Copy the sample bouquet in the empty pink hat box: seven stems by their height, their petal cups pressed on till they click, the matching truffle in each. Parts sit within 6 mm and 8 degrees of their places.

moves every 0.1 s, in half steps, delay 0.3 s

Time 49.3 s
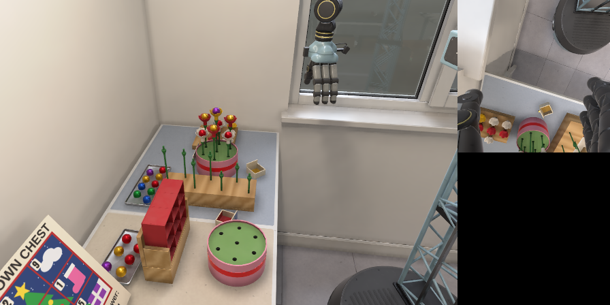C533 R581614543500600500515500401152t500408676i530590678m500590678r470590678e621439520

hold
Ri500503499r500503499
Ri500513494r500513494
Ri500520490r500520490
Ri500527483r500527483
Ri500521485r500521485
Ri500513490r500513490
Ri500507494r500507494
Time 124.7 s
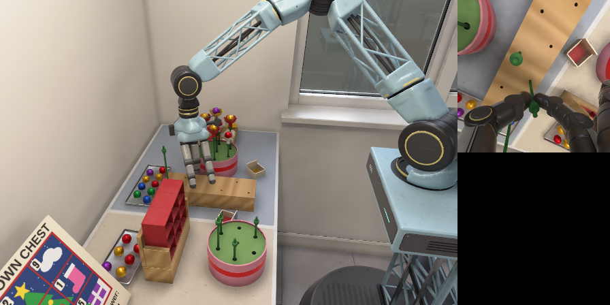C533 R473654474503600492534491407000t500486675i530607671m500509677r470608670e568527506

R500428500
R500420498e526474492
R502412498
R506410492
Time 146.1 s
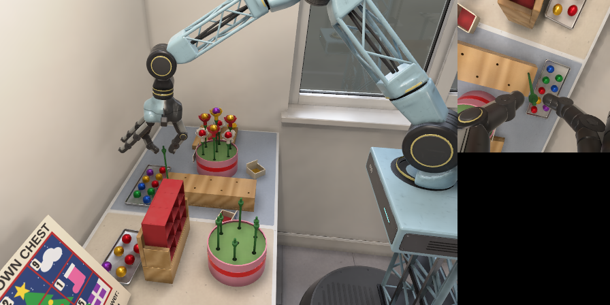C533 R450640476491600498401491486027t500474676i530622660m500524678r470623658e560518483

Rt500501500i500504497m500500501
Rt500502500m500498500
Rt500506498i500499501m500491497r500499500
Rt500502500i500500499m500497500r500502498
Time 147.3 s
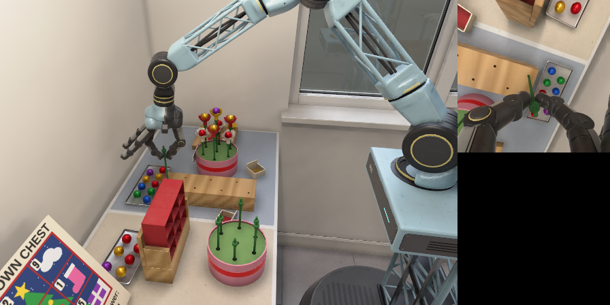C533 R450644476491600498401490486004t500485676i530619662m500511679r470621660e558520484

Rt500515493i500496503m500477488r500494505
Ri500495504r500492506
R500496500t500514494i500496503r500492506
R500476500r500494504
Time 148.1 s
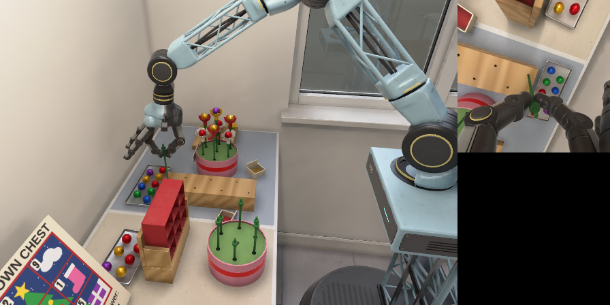C533 R450641476491600498401490486000t500486675i530610669m500509678r470610669e559520484

R508414492i500495503r500493504
R531420471
R553428445i500497502r500497501e557448469
R571436423r500498501e569442459
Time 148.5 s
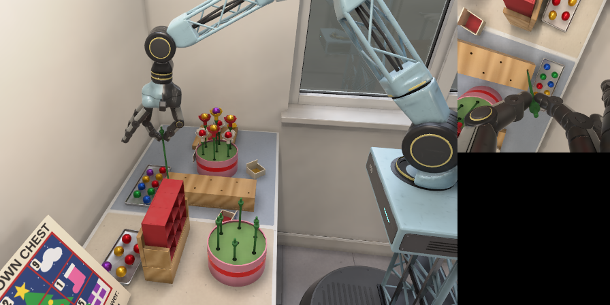C533 R450624476490600498402490486000t500486675i530606671m500509678r470603673e564514481

R582444411e573440451
R584452404i500500499m500477489r500497501
R584458400
R580468395i500499500
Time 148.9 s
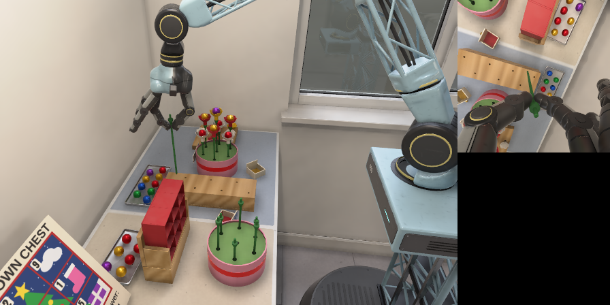C533 R462610464490599499402490486000t500486675i530602674m500509678r470598675e576503475

R576474391i500495502r500499500
R576478389
R580482391i500495502
R588490396
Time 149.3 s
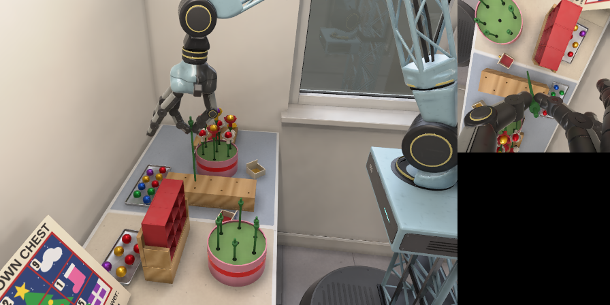C533 R479602443490599499402490486000t500486675i530601673m500509678r470595676e591492462

R592504404
R583530420
R567552437
R539560463
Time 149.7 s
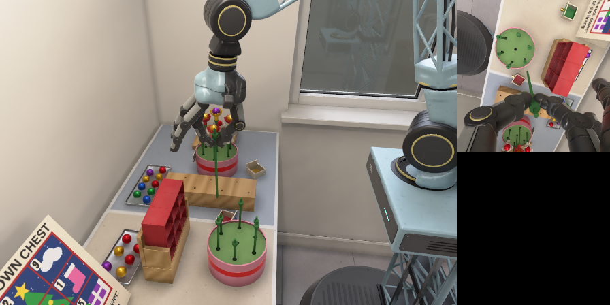C533 R496599420490599499402490486000t500486675i530596676m500509678r470594676e605486449

R516552484
R504530496
hold
R502500500500502500500
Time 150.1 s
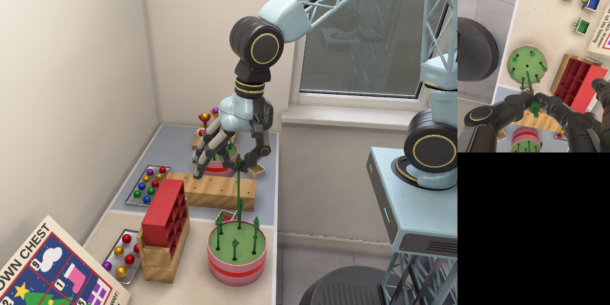C533 R508609409490600499402490486000t500486675i530595676m500509678r470594676e611484443

hold
R500500500500500500500
R500502500
R500522500500500502500
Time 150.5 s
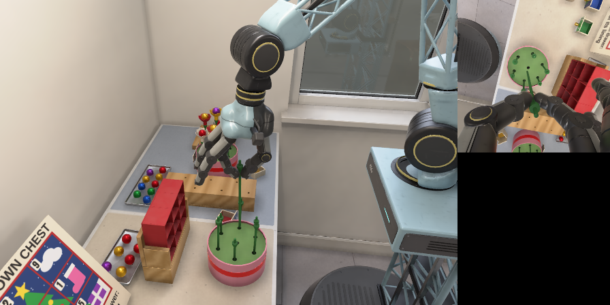C533 R509611409491600499401491486000t500486675i530595676m500509678r470594676e609484444

R500544502500500504500
R500554502500500504500e470508517
R500554500e468510517
R500546500500500502500e472510511
R500536498e478508506
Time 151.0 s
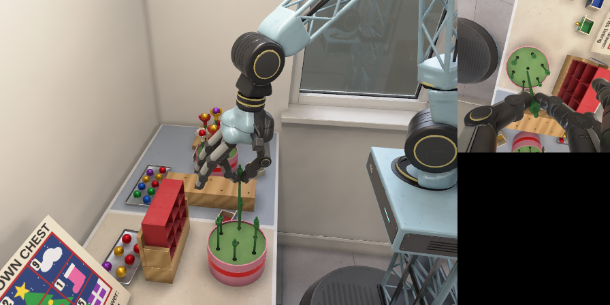C533 R509616409489599499402489486000t500486675i530595676m500509678r470594676e607485445

R500526500e482504506
R500524502e484504506
R500516500e490504504
Re498502502
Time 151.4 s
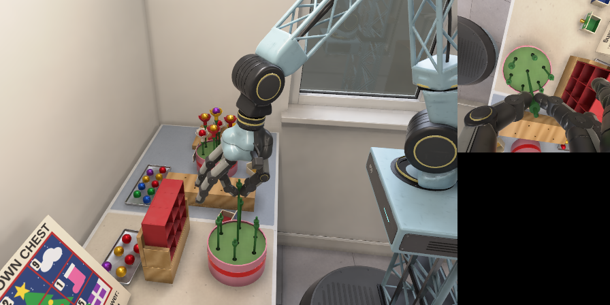C533 R508626409488599499402488486000t500486675i530595676m500509678r470594676e601487448

hold
hold
hold
hold
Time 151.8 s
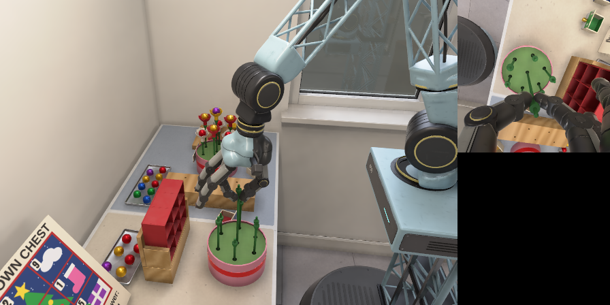C533 R508629409488599499402488486000t500486675i530595676m500509678r470594676e598488449

R500516502
R500534502
R500548500
R500550500
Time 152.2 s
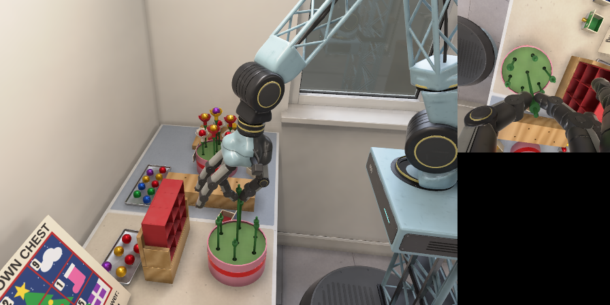C533 R508629409488599499402488486000t500486675i530595676m500509678r470594676e599488449

R502542500
R500530500t500511496m500482492
R500514500t500504499m500494498
Rt500499500m500501500
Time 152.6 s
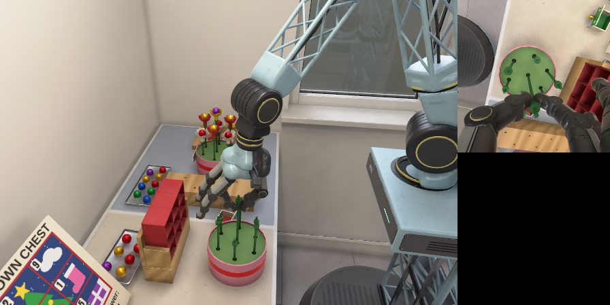C533 R508639409488599499402488486000t500486675i530595676m500509678r470594676e592490450

hold
hold
Rt500499499m500500499
Rt500497499m500502499
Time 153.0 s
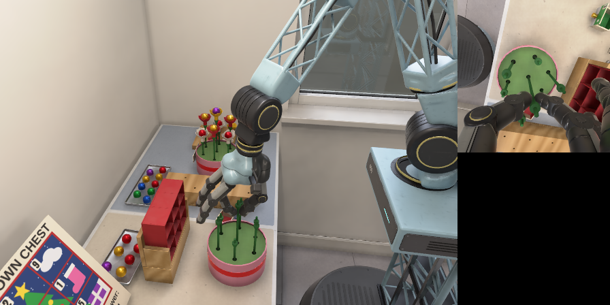C533 R508642409488599499402488486003t500485676i530595676m500511679r470594676e589492450

Rt500492500i500510495m500508500r500510495
Rt500489500i500519489m500512500r500517491
Rt500490501i500520488m500511500r500517490
Rt500495500i500517488m500506500r500516489
Ri500511492r500513491
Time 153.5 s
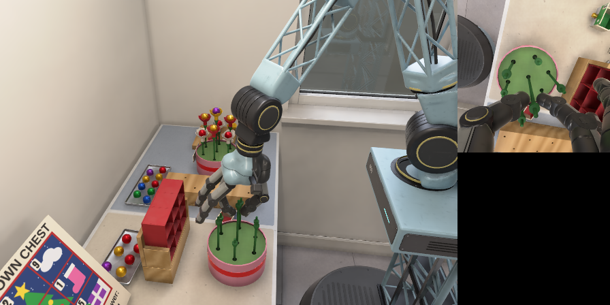C533 R508642409488599499402488486013t500480675i530601673m500516678r470600674e589492450

Ri500507494r500509493
Rr500506495
Ri500501499
Ri500503497r500503497
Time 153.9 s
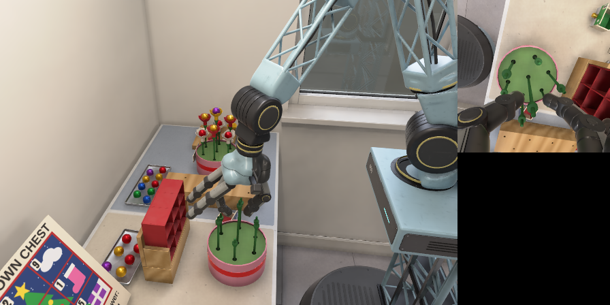C533 R508642409488599499402488486028t500473675i530622659m500524678r470621660e589492450

Ri500503497r500505496
R500496500t500498500i500505496m500503500r500503497
R500474500t500494500i500503497m500506500r500505496
R500446500t500491500m500509500r500505496
R502416502t500490500i500505496m500510500r500504496
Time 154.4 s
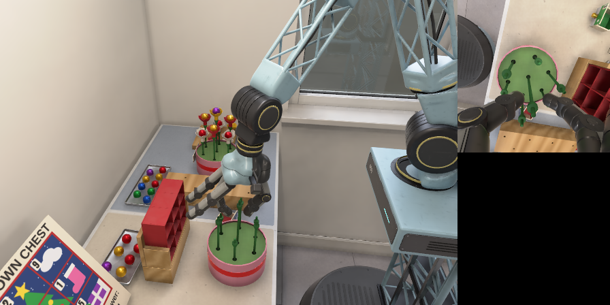C533 R508642409488599499402488486028t500473675i530620661m500524678r470620661e589492450

R500402508i500505496r500501499
R491408534500496500500r500501499
R481426566500486498500r500503497
R466448599500476498500r500503497
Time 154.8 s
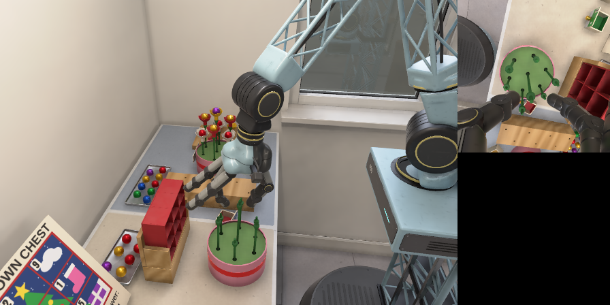C533 R508632409488599499402488486044t500465676i530620661m500533678r470624658e597488448

R458466619500466496500e495504544
R452482629502462496500e477512560
R450490631502462498500e469516567
R450498629502464498500
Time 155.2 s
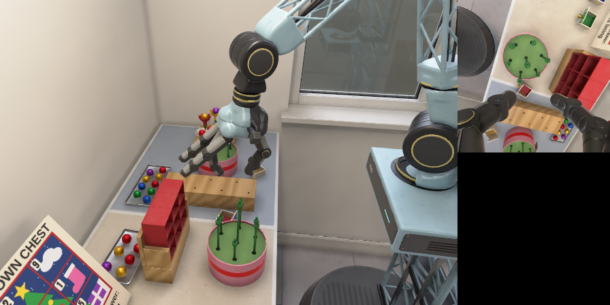C533 R505615421488599498403488477052t500462676i530624657m500537678r470623659e608485448

R450500627502464498500
R448506627502466498500
R448510627502466498500
R448512625502468500500
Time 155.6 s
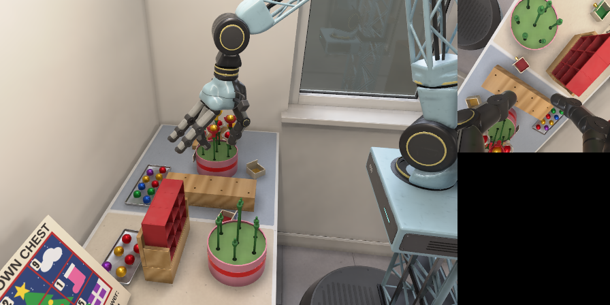C533 R495612448491599495413490451052t500461676i530624657m500537678r470623659e602488462

R448516627502472500500
R452518625504474500500e461552581
R454522627504474500500
R456526627502476500500
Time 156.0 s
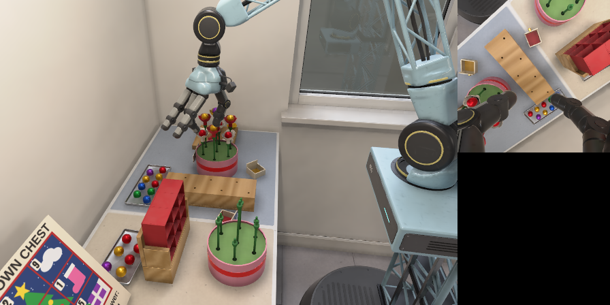C533 R484614475494600494428491431052t500461676i530624657m500537678r470623659e593496479

R458530625502478500500
R460534625504480500500
R464536625504482502500
R470540623502486502500
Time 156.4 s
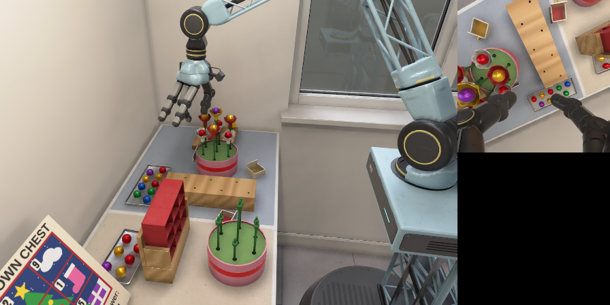C533 R474618501496600494443492418052t500461676i530624657m500537678r470623659e585508496

R476546626502488500500
R482552626502488500500e475576560
R488558622502490502500e479576558
R498564620504492502500e485574554
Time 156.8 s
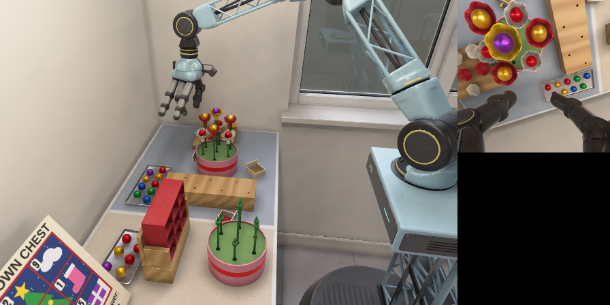C533 R466626528497600494454493411052t500461676i530624657m500537678r470623659e577523510

R504568614504492502500
R514576608502488500500
R522584602502484500500
R528590587504474502500
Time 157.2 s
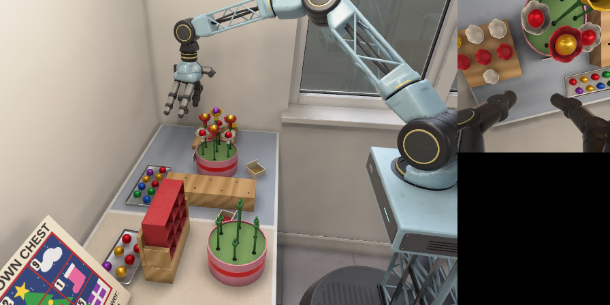C533 R464638554498600494461494408052t500461676i530624657m500537678r470623659e572539522

R529588567506466502500
R523574540506460502500
R512556518504462500500
R504530502502476500500
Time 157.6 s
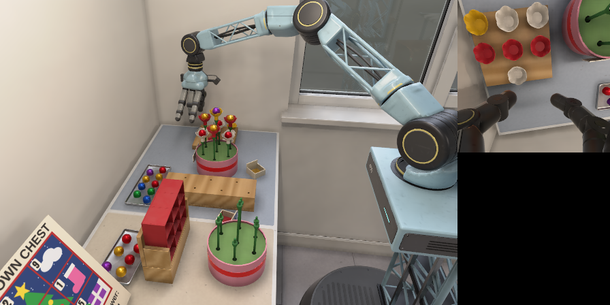C533 R468655575499600494474494404052t500461676i530624657m500537678r470623659e570555532

R500508500
hold
hold
R498516498
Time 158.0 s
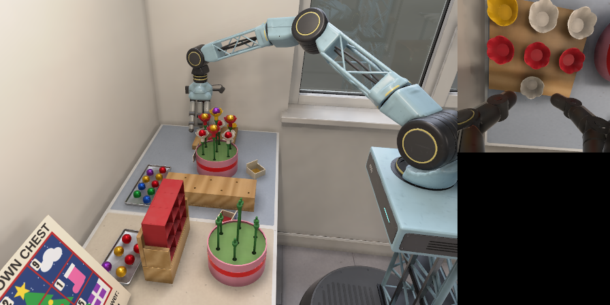C533 R471668581500600496498496400052t500461676i530624657m500537678r470623659e571563536

R498530500
R500542500
R500540500
R500534500
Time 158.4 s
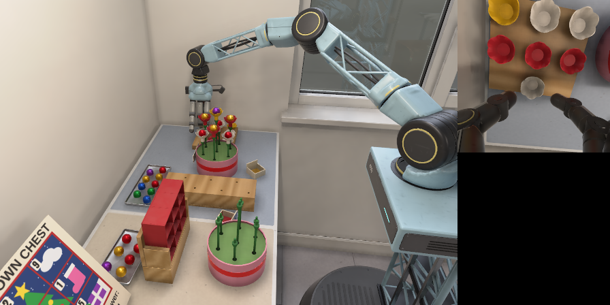C533 R471668581499600497498497400052t500461676i530624657m500537678r470623659e571563536

R500528500
R500518500e500514506
hold
hold
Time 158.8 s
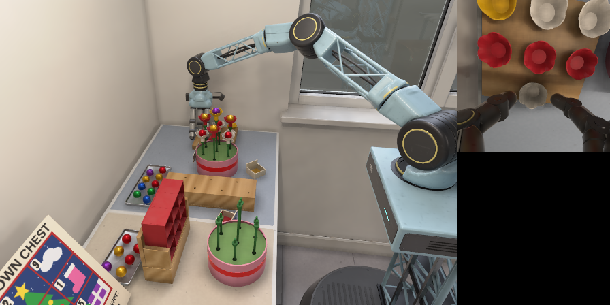C533 R471677581499600496498496400052t500461676i530624657m500537678r470623659e570567537

hold
Rt500501500m500498500r500502498
Rt500504500m500495500
hold
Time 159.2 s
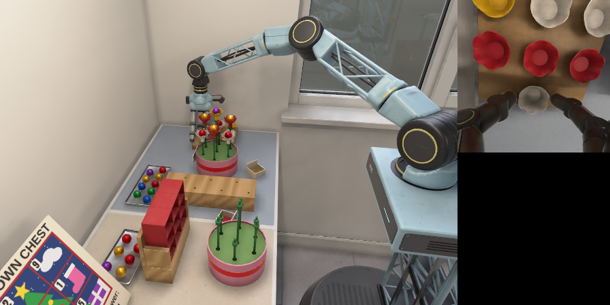C533 R471679581499600496498496400052t500461676i530624657m500537678r470623659e570569538

Rt500504500m500495500
Rt500501500m500498499
Rt500502500i500497502m500495499r500500499
R500496500i500495504r500498502
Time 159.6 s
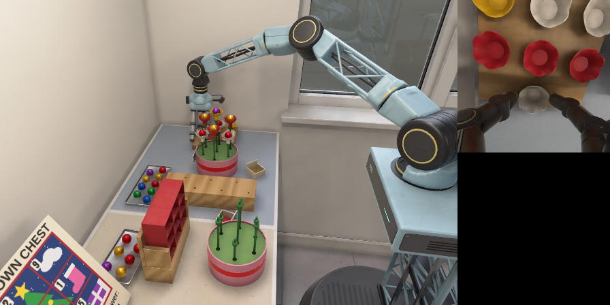C533 R471679581499600496498496400046t500464676i530624657m500533678r470622660e570569538

R500472500t500503499i500493506m500495499r500498502
R500442500i500493506r500499501
R500406500i500493505
R500382498500498498500i500497502r500499501
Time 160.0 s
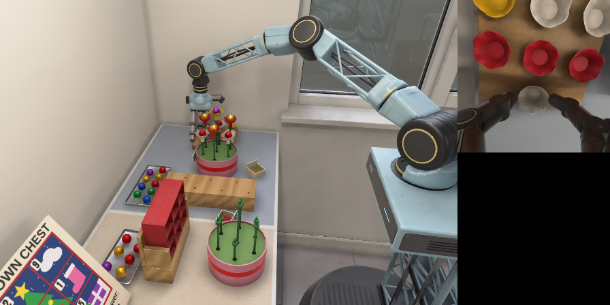C533 R471678581499600496498496400045t500464676i530621660m500532678r470618663e570569538

R502366494500490498500t500503500i500498501
R504362486500482498500i500497502e518442480
R511366472500478500500e528434481
R517372454498476500500e532426477
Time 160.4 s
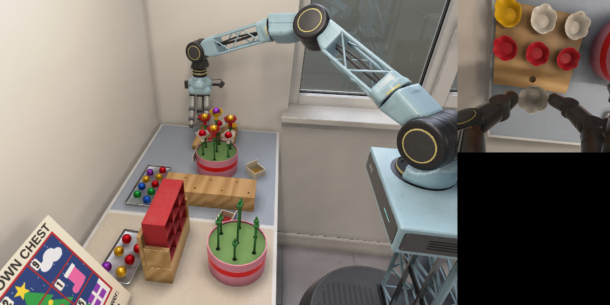C533 R471658581500600497499497400045t500464675i530614666m500532678r470618663e572560535

R523382430498478498500e539418469
R524396410498482498500e541416463
R524416394500488498500e545416457
R526432382498490498500
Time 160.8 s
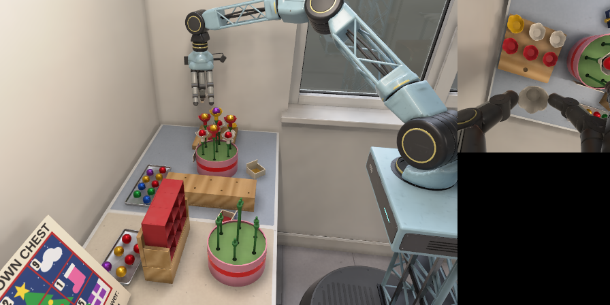C533 R474630574500600497516497401045t500464676i530611668m500532678r470617664e577545530

R526450372
R526466366498496500500
R525478362
R525488360
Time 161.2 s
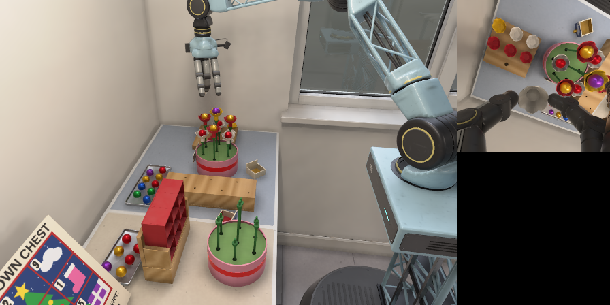C533 R479614552500600498525497403045t500464676i530611668m500532678r470617664e587527521

R527496360496502498500e523452448
R527502360e521458450
R529508362498504498500e519460446
R529512362e515460444
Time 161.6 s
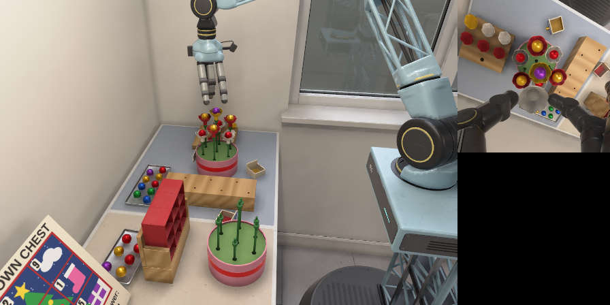C533 R484609523500600498526498403045t500464676i530611668m500532678r470617664e594512508

R533514363498504500500e515464444
R534514365498504500500
R536518367498506500500
R538518365
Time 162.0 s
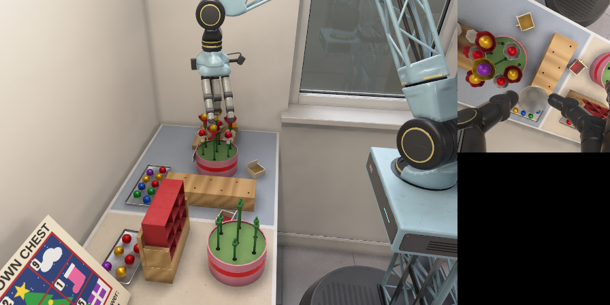C533 R490611494501600498523498403045t500464676i530611668m500532678r470617664e598503496

R542518367498504498500
R544518369498504498500
R548518371
R552520373
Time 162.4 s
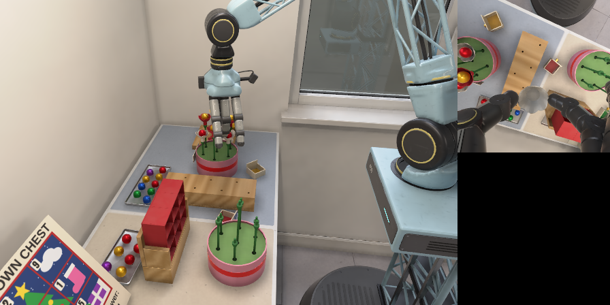C533 R498615466500600498520498402045t500464676i530611668m500532678r470617664e601495483

R556520373498498500500e513482452
R558524377498494500500
R562532389498486500500
R558542403498476500500
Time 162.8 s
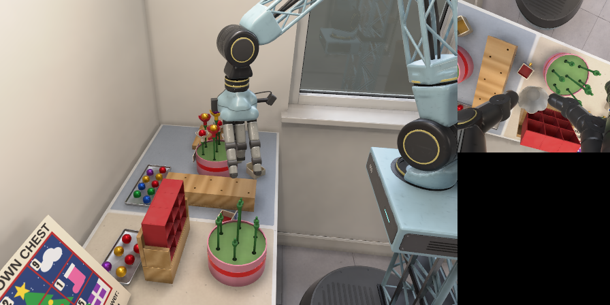C533 R509619439501600498518498402045t500464676i530611668m500532678r470617664e603490470

R539546437496472500500
R521544470496474498500
R506528492498484498500
R502512498498494500500
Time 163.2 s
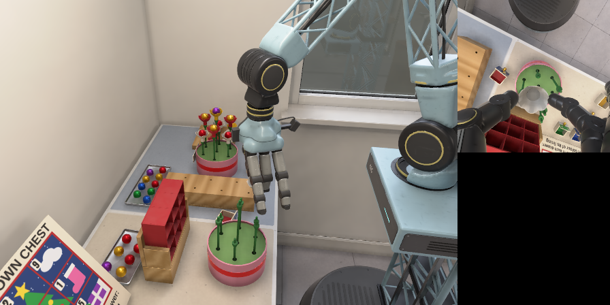C533 R521626417500600498530498405045t500464676i530611668m500532678r470617664e604488462

hold
hold
hold
hold
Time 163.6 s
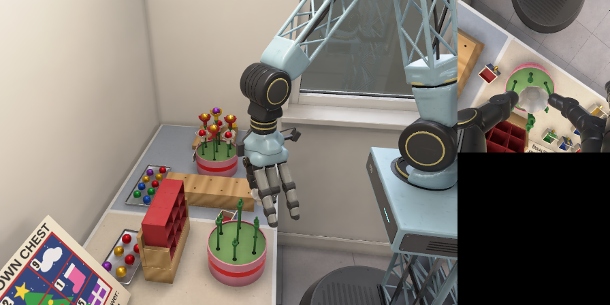C533 R522631415501600497539497408045t500464676i530611668m500532678r470617664e599490464

R494518504
R490538506
R490546504
R496540502
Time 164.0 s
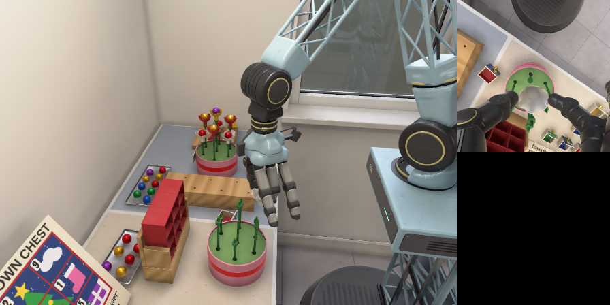C533 R522632415501600497539496408045t500464676i530611668m500532678r470617664e599490465

R500530500
R500526500
R500522500
R502520500
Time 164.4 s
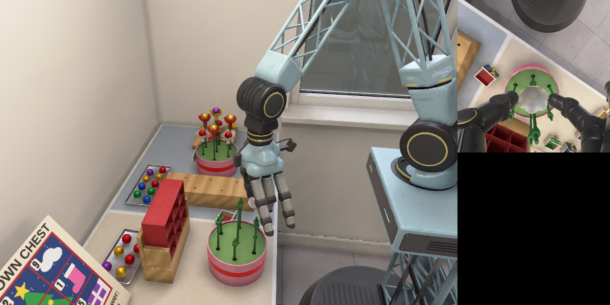C533 R521641416502600496539496408045t500464676i530611668m500532678r470617664e591494468

R500512500
hold
R500500500
hold
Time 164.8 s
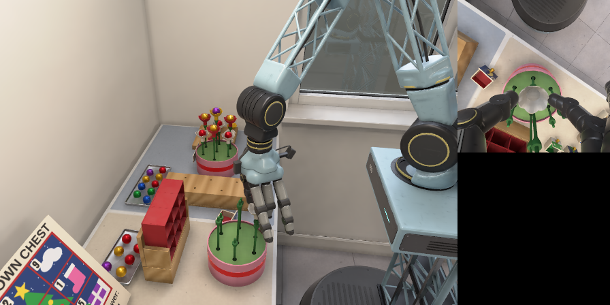C533 R521645416501600497539496408045t500464676i530611668m500532678r470617664e587496468

hold
R502506500
R500510498t500502499m500497499
R500508498t500501500m500499500
Rt500499500m500501500
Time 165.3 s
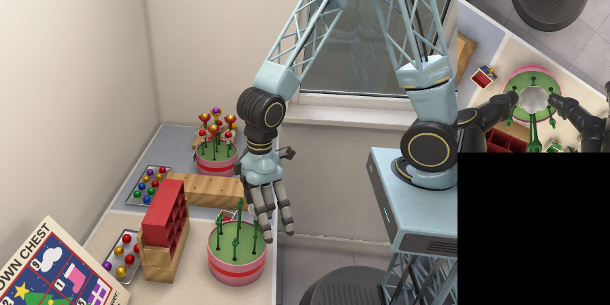C533 R521645416501600497539496408045t500464676i530611668m500532678r470617664e587496468

hold
Rt500499500m500501500
Rt500498500m500501500
Rt500497500m500502500
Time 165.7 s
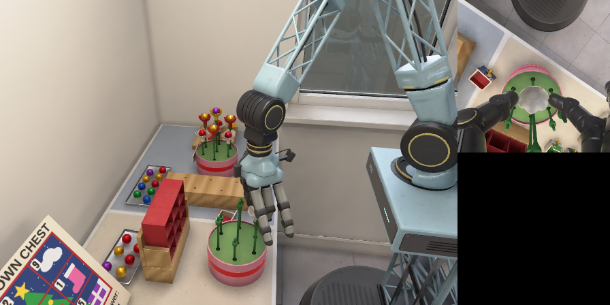C533 R521647415501600497539496408046t500464676i530611668m500533678r470617664e585496468

Rt500498500
Ri500506496m500502500r500503497
Ri500510493r500505496
Ri500510492
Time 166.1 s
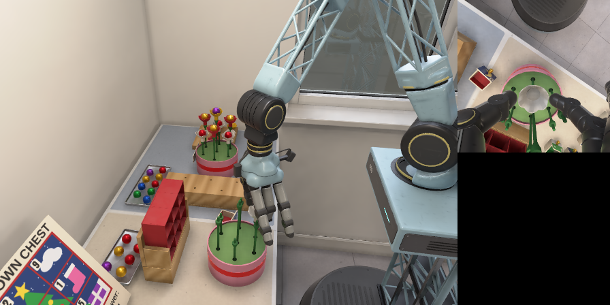C533 R521647415501600497539496408050t500462676i530611668m500535678r470617664e585496468

Ri500507494
Ri500504496r500505496
Rr500504496
R500490500
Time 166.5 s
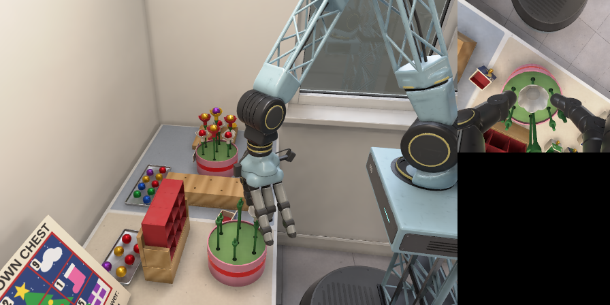C533 R521647415501600497539496408052t500461676i530620661m500536678r470620661e585496468

R502478500
R506472492502500500500
R510476480
R513488466504498502500
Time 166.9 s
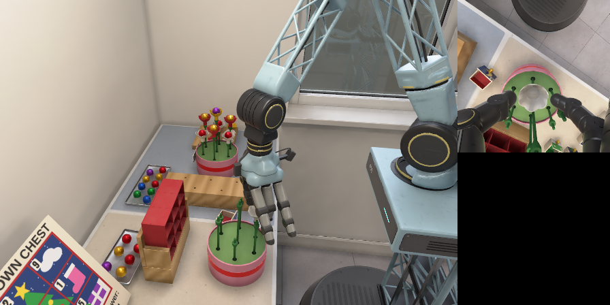C533 R521646415501600497539496408052t500461676i530620662m500536678r470624658e586496468

R517500458504500502500
R517514462504500500500
R510524476502500500500
R506528488
